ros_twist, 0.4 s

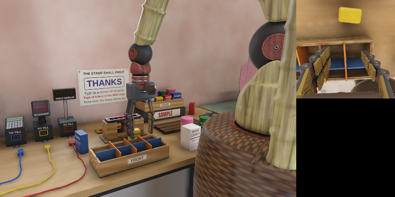R 437 32 890, 0 0 -100, -33 -94 0, 69. Camera -69 573 1179, 64 -74 -22, -75 -66 1

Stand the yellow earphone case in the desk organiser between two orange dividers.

twist: {linear: {x: 0.157, y: -0.074, z: 0.024}, angular: {x: -0.01, y: -0.02, z: -0.16}}
gripper: {position: 0.069}
